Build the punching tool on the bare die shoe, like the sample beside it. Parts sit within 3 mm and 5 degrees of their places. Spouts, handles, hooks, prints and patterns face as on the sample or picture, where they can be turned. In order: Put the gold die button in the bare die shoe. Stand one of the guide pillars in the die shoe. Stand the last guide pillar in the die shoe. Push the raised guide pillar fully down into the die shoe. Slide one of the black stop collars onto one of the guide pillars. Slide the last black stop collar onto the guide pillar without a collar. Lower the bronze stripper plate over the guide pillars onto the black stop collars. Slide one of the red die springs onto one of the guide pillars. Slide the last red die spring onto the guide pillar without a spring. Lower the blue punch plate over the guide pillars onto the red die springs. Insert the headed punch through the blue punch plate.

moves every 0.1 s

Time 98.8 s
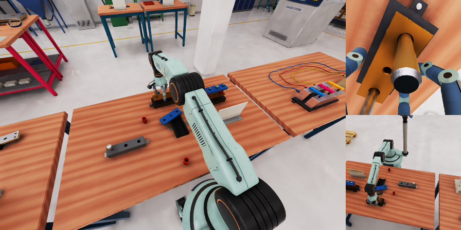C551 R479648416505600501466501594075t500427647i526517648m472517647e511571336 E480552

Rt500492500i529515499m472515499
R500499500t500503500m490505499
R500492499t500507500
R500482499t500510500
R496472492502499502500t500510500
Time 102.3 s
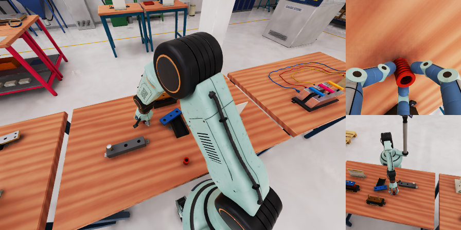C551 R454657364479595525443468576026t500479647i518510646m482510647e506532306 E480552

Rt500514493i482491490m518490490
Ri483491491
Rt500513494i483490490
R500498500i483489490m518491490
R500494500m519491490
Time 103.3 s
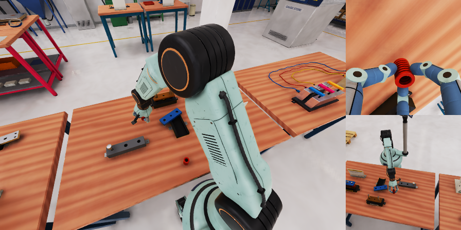C551 R454648364479595525443468576023t500480646i517510646m483509646e509527302 E480552

R500488500
R500495500
Ri482488489m520492489
hold
hold
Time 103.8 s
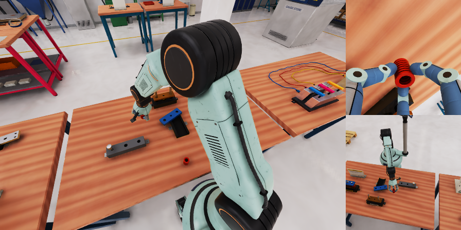C551 R454645364479595525443468576023t500480646i517510646m483509646e510526301 E480552

R507494508502501501500
R515489518504503502500
R523484527506505503500
R529480533507506504500
R530477536505507503500
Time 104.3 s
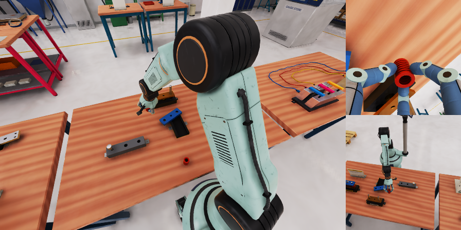C551 R463638376477591534450459576023t500480646i517510646m484510645e516523301 E480552

R531477537503507501500t500514493i482489490m518491490
R530477538501507499500
R530477538499507498500
R531477539496507497500
R530478539493507496500
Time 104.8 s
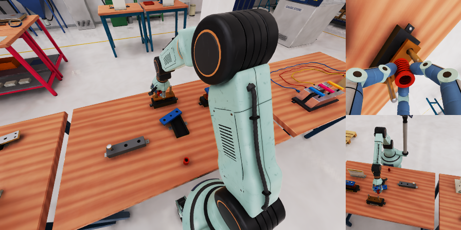C551 R480625397483592536460460583023t500480646i517510646m484510645e523524306 E480552

R529479539490507495500
R527482537489506495500
R521487528490505496500
R515490519493503497500
R507495509497502499500
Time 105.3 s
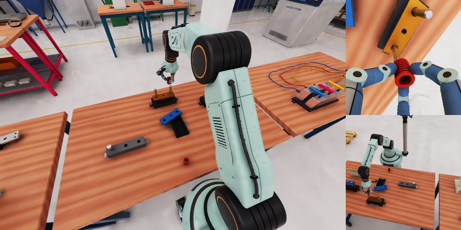C551 R494616413493598519466479592023t500480646i517510646m484510645e525536320 E480552

R502499502
R500499500500500500500
hold
hold
R501509501499500500500
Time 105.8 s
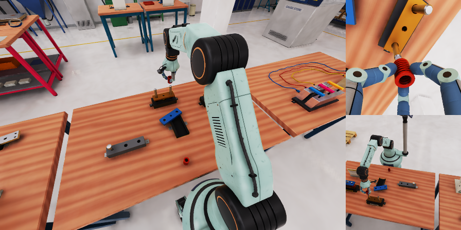C551 R494616414493598519467480592023t500480646i517510646m484510645e525537321 E480552

R503516502497500500500
R502518502497500501500
R501515501
R500516499
R500520499
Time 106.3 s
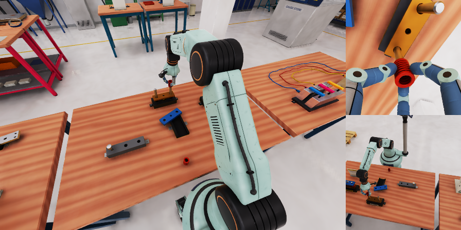C551 R495625415492599515467483593023t500480646i517510646m484510645e525541324 E480552

R499527500
R499532501
R500530500
R500523500t500511495i486492493m513493494
R500511500t500504498i495497498m505498498
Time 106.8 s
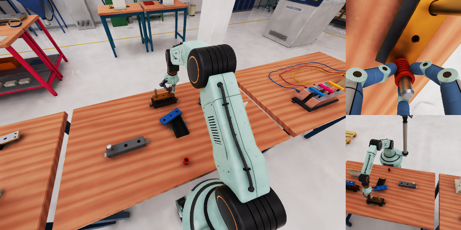C551 R495640415492599515467483593023t500480646i517510646m483509645e524545327 E480552

Rt500499500i501500500m499501500
Rt500497500i503501500m498502500
Rt500495500i504502500m496502500
Rt500493500i506504500m493504500
hold
